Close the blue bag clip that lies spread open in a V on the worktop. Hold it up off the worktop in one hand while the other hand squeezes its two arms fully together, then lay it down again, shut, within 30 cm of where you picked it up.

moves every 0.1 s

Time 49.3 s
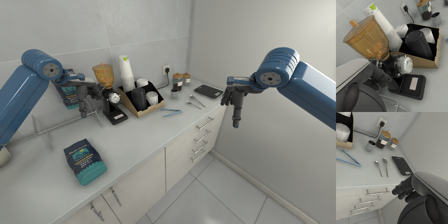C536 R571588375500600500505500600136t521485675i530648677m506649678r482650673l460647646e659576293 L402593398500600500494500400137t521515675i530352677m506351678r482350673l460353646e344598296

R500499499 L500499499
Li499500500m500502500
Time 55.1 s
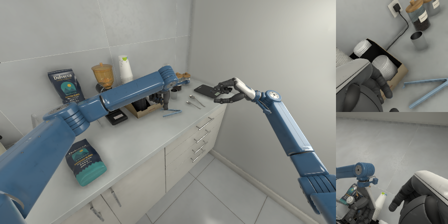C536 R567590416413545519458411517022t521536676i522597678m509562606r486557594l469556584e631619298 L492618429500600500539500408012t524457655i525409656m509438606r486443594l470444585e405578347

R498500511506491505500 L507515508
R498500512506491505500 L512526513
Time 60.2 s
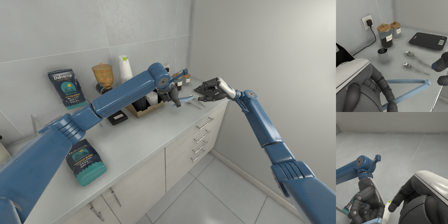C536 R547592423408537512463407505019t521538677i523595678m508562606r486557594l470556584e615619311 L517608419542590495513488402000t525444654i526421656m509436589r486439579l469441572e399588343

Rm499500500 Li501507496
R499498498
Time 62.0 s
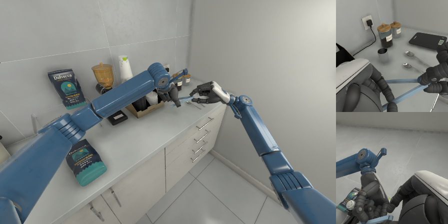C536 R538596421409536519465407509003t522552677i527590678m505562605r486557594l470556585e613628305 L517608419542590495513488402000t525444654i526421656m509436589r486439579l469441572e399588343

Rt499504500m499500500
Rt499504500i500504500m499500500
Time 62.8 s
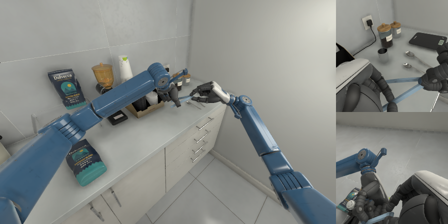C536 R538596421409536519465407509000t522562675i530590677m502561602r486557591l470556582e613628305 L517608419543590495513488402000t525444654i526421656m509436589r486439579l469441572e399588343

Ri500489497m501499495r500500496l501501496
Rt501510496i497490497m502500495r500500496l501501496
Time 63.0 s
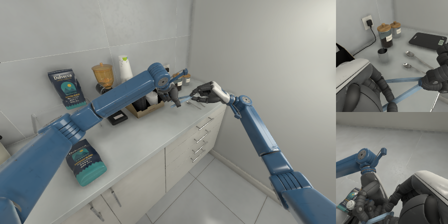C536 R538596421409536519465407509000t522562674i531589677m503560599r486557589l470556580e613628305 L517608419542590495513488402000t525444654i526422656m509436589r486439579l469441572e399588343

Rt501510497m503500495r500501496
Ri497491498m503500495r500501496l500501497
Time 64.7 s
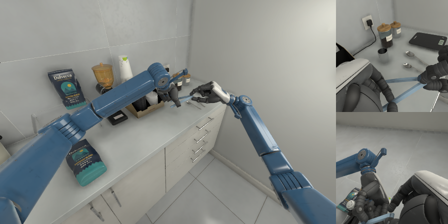C536 R538596421409536519465407509000t519558675i525593677m508562591r486558581l469559574e613628305 L517608419542590495513488402000t525444654i526422656m509436589r486439579l469441572e399588343

R499498499i500498500
Ri500497500
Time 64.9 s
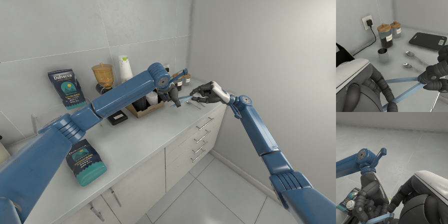C536 R538595421409536519465407509000t520558675i525591677m508562591r486558581l469559574e613627305 L517608419542590495513488402000t525444654i526422656m509436589r486439579l469441572e399588343

R498497499500500499500
R498496500500499498500
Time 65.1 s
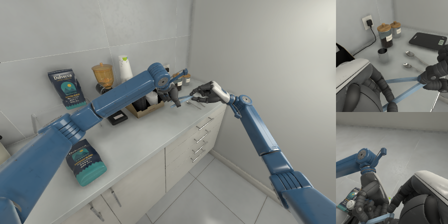C536 R538595421409537519464407509000t519558675i525590677m508562591r486558581l469559574e614627305 L517608419542590495513488402000t525444654i526421656m509436589r486439579l469441572e399588343

R498495502501498497500i500498499
R499496503501498496500t500500499
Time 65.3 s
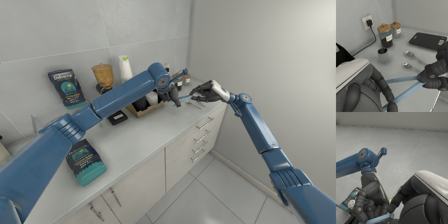C536 R538595422410539518462408507000t520558675i525589677m508562591r486558581l469559574e614626307 L517608419542590495513488402000t525444654i526421656m509436589r486439579l469441572e399588343

R499497502500498497500
hold
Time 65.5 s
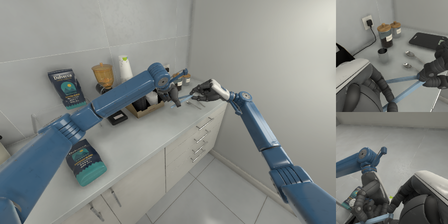C536 R538594422410541516460409507000t520557674i525589676m508562591r486558581l469559574e614624308 L517608419543590495513488402000t525444654i526421656m509436589r486439579l469441572e399588343

Ri500499500
Rt500502500
hold
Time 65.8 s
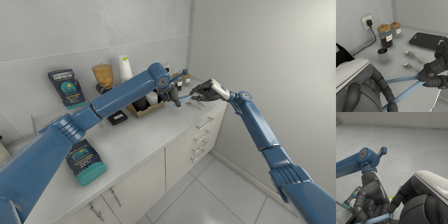C536 R538594422410541516460409507000t520557675i525589676m508562591r486558581l469559574e614623308 L517608419542590495513488402000t525444654i526421656m509436589r486439579l469441572e399588343

Rt499500500i500501500
Rt500489501i498508501m501499507r500500505l500499502
Rt501481501i497512501m501500509r500499505l502496505
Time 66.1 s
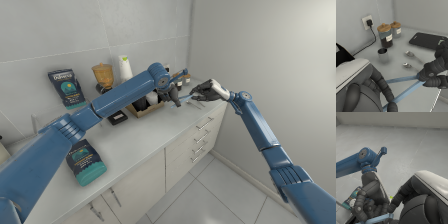C536 R538594422410541516460409507000t519555675i525591677m508561593r486558582l468559574e614623308 L517608419543590495513488402000t525444654i526421656m509436589r486439579l469441572e399588343

Rt502482501i497509501m501500509r500502507l501498504
Rt501490501i498503501m500501507r500500507
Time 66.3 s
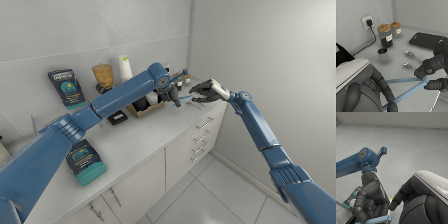C536 R538594422410541516460409507018t520541676i522600677m509561600r486558587l470556578e614623308 L517608419542590495513488402000t525444654i526421656m509436589r486439579l469441572e399588343

Rt501497501i499499501m500500503r500499506l500500502
Ri500497500m500500503r500499504l500500502
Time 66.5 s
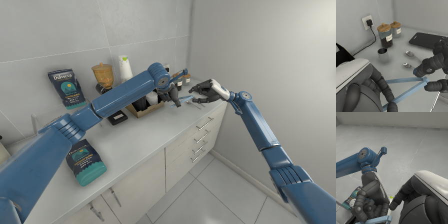C536 R538594422410541516460409507022t521537676i522600678m509561603r486557592l469556579e614623308 L517608419542590495513488402000t525444654i526421656m509436589r486439579l469441572e399588343

R498498499i500497500l501500502
R498497500500500499500i499497500m500501502r500500501l501500502
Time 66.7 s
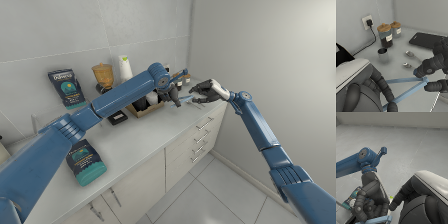C536 R538594422410541516460409507021t521537677i522599678m509561604r486557593l469556580e614623308 L517608419542590495513488402000t525444654i526421656m509436589r486439579l469441572e399588343

R498497501500498497500i499497500l500500502
R499497502500497497500t500503500l500499504
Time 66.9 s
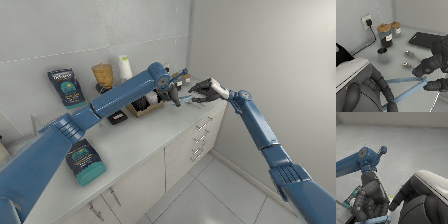C536 R538594423411542515458409507020t521538677i521597678m509562605r486557594l470556582e614622310 L517608419542590495513488402000t525444654i526421656m509436589r486439579l469441572e399588343

R499497501500498498500t500505500i500494500
R499499500t500505500i500494500
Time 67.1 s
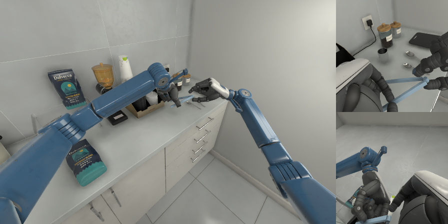C536 R538594423411543514457410506017t521540677i521595678m509562605r486557594l469555584e613620311 L517608419542590495513488402000t525444654i526421656m509436589r486439579l469441572e399588343

R499498499501499499500t500505500i500493500
Rt500504500i501493500
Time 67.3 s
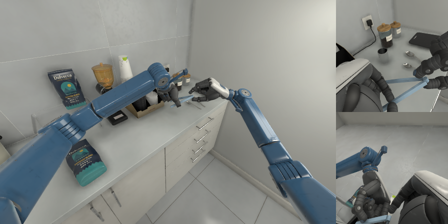C536 R538594423411544514457410506013t521543677i522592679m509562605r486557594l469555585e613620312 L517608419542590495513488402000t525444654i526421656m509436589r486439579l469441572e399588343

R499498499500500500500t500504500i501493500
Rt500504500i501493500
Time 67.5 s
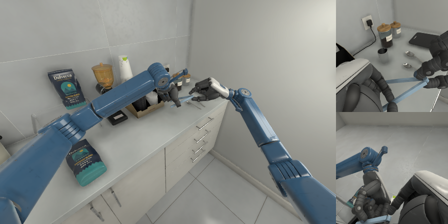C536 R538594423411544513456410505007t521546677i522586679m509562605r486557594l469555585e613620312 L517608419542590495513488402000t525444654i526421656m509436589r486439579l469441572e399588343

Rt500505500i501493500
Rt500505500i501493500
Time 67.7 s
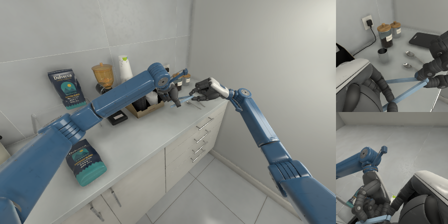C536 R538594423411544513457410506002t522548677i523582679m509562605r486557594l469555585e613620312 L517608419542590495513488402000t525444654i526421656m509436589r486439579l469441572e399588343

Rt500505500i501493500
Rt500503499i500495498
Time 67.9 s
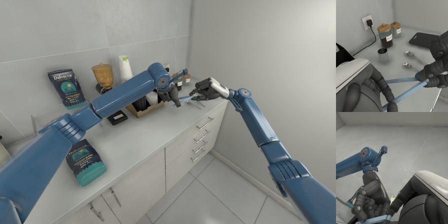C536 R538594423411544513457410506000t521549677i523580680m509562605r486557594l469555585e613620312 L517608419542590495513488402000t525444654i526421656m509436589r486439579l469441572e399588343

Rt501510497i501489496m500500497r500501497l501501497
Rt501517494i502484493m500500495r500500496l501501496
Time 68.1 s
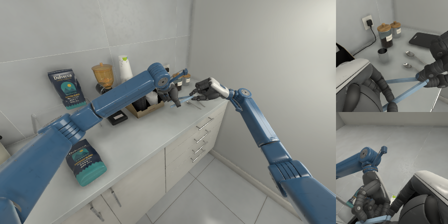C536 R538594423411544513457410506000t521549677i523579679m509562604r486557593l470555584e613620312 L517608419543590495513488402000t525444654i526421656m509436589r486439579l469441572e399588343

Rt502519493i503483493r500500496
Rt501519494i503482494m500500495r500500496l501501496
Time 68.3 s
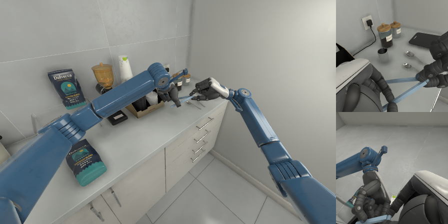C536 R538594423411544513457410506000t522551677i523578678m509562601r486557591l470556581e613620312 L517608419542590495513488402000t525444654i526422656m509436589r486439579l469441572e399588343

Rm500500496r500500496 Lt501496499i501504499
Ri503481493m500500496r500501496l501501497 L499498499t500499500i500501500
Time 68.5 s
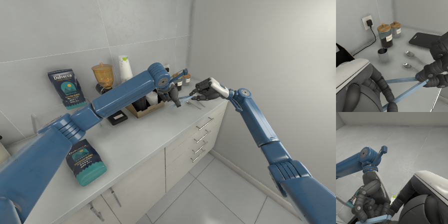C536 R538594423411544513457410506000t522551676i523579679m509562598r486557587l470557579e613620312 L517608419542590495513488402000t525444654i526421656m509436589r486439579l469441572e399588343

Rm500500496r500501496l500501497 L499497499t500501500i500499500
L498497499
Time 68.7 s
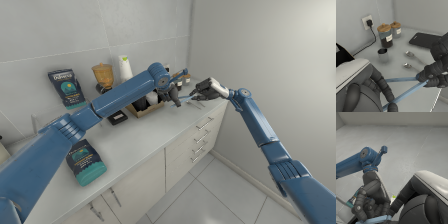C536 R538594423411544513457410506000t521551677i523578678m509562596r486558585l470558577e613620312 L517607419542590495513488402000t525446655i526420656m509436589r486439579l469441572e399588343

Rt502519494m500500496r499501496l500501497 L498496499t500499499i500501499
Rt503514496i502488496m500500496r499501496l500501497 L497494499i500501499
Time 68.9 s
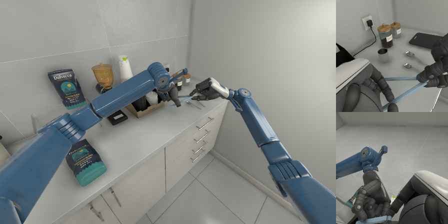C536 R538594423411544513457410506000t520550677i523577678m509562593r486558583l470558575e613620312 L517607419542590495513488402000t525446655i526420656m509436589r486439579l469441572e399588343

Rt502509498i501493498m500501496l500501497 L496491500t500502499i500498499
Rt502510497m500501497r500502498l500501498 L495488501501502499500t500507499i499493500m500501504r500501502l500501502
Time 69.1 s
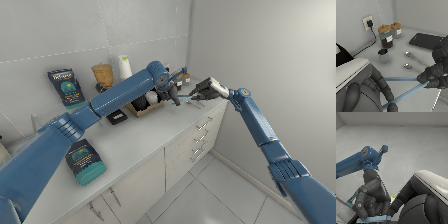C536 R538594423411544513457410506000t520550677i523578678m509563591r486559581l469559573e613620312 L516606419542590495513488402000t525447655i526420656m509436589r486439579l469441572e399587343

Rm500501498 L497487503503505499500t500504499i499497500m500501505
Rt503510497r500502499 L501488507504509499500t500504500i499496500m500501508r500504505l501504504
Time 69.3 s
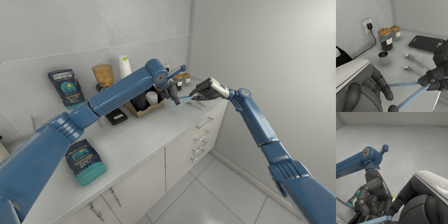C536 R538594423411544513457410506000t520550677i523579679m509564590r486560580l469559572e613620312 L515603420543590495511489401003t525451654i525415656m509437591r486440580l468441573e398586343

L504490510505512498500t500506501i499495501m500500508r500502508l501502508
L505491511506513497500t500509501i499491500m500500503r500501506l501501507
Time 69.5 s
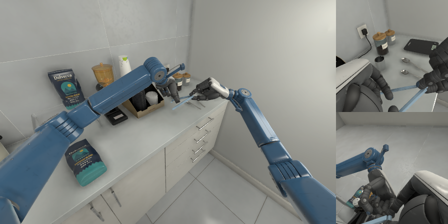C536 R538594423411544513457410506000t521551677i523579679m509564589r486561579l469560572e613620312 L517601422543590494501493400007t525453654i525413656m509438597r486443585l469444577e398585343

L504492510506512497500t499511501i499490500m500500503r500500503l501500505
L503492507505509498500t499510500i499489500m500500503r500500503
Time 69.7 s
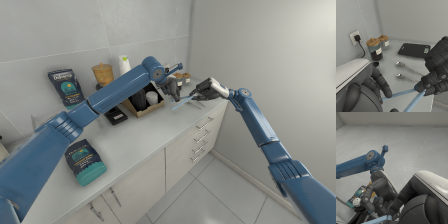C536 R538594423411544513457410506000t521551677i523579679m509564589r486561579l469560572e613620312 L518599425544590494492497400018t524460655i524406656m509437599r486442588l469444582e398586343

L502494504503506498500t497511505i498490506m500501507l501500502
Lt496510511i497490512r500500503l500500502
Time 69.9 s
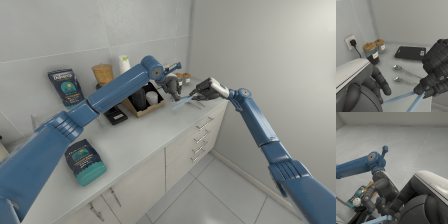C536 R538594423411544513457410506000t521551677i523579679m509564589r486561579l469560572e613620312 L518598426544589494487500401028t523467656i523399658m509438602r486442590l470444583e398585343

L500499499501500499500t495510516i498494513r500500503
Lt499504511i500498508
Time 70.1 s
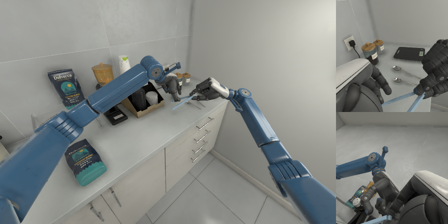C536 R538594423411544513457410506000t521551676i523579679m509564589r486561579l469560572e613620312 L519598426545589494486500401038t520474667i521392668m509438605r486442592l469444584e398586343

L499499499t500503505i500498504l501500501
Lt499501501
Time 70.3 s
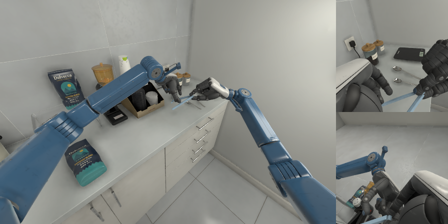C536 R538594423411544513457410506000t521551676i523579679m509564589r486561579l469560572e613620312 L519598426545589494486501401040t520476672i522392672m509438605r486442593l470444584e397586343

L500500499501499499500t501501500
L501503498502498497500t501500499
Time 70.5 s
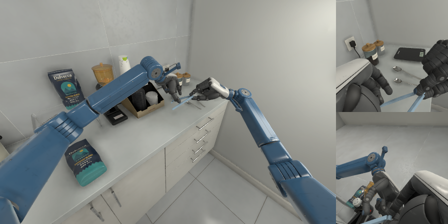C536 R538594423411544513457410506000t521551676i523579679m509564589r486561579l469560572e613620312 L519598426545589495487501401041t520477672i521390672m509438605r486442593l470444585e397586342

L503506497504496495500e494512494
L504510497506495493500t501500500
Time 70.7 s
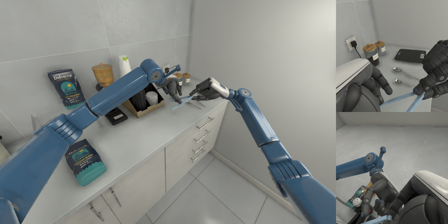C536 R538594423411544513457410506000t521551676i523579679m509564589r486561579l469560572e613620312 L520599426548588498490504401041t521477671i521390672m509438605r486442593l470444585e396588341

L506512497506496494500
L508514497503497496500
